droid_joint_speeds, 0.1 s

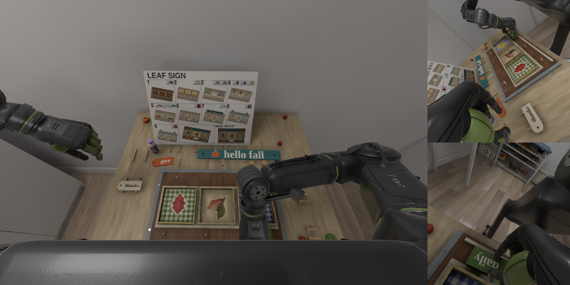R joints 56 34 -98 133 85 -91 -73, 132 -134 845, 6 -18 -98, -100 2 -7, 10, tips 15 29 124, 15 64 125, 6 45 64, -10 43 56, -22 41 51. L joints 25 93 -30 111 127 -74 -78, 319 356 995, -1 0 -100, 1 100 0, 14, tips 15 -27 124, 15 -67 125, 7 -44 74, -10 -40 66, -21 -39 60. Torso joints 450. Base. Head 0 56. Camera 93 2 1407, 56 0 -83, 0 -100 0

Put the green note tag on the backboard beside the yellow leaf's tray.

[-0.01, -0.01, -0.01, -0.02, -0.02, 0.01, -0.01, 0.99, 0.000, 0.000, 0.000, 0.000, 0.000, 0.000, 0.000, 0.000, 0.000, 0.000, 0.000, 0.000, 0.000, 0.000, 0.000, 0.00, 0.00, 0.00, 0.00, 0.00, 0.00, 0.00, 0.86, 0.000, 0.000, 0.000, 0.000, 0.000, 0.000, 0.000, 0.000, 0.000, 0.000, 0.000, 0.000, 0.000, 0.000, 0.000, 0.000, 0.000, 0.000, 0.00, 0.00, 0.00]
